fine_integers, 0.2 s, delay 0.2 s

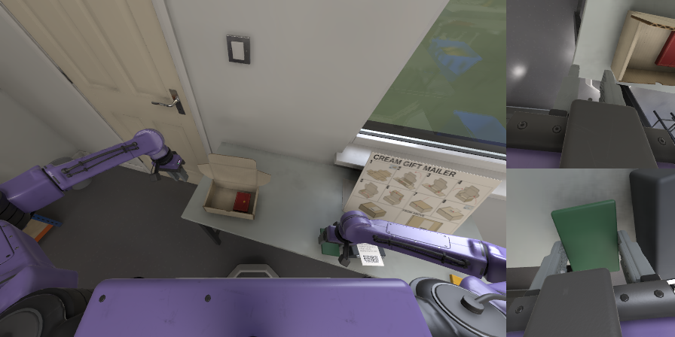R 268 -310 48, 0 0 -100, -15 -99 0, 67. L 493 298 175, -2 -13 -99, -18 -97 13, 29. Base. Head 0 55. Camera 123 0 770, 57 0 -82, 0 -100 0
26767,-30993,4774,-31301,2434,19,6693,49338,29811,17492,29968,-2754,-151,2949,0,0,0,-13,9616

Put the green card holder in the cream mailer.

26675,-30946,7441,-31316,2431,41,6086,49322,29829,17497,29968,-2755,-144,2949,-4,0,1,-4,9611
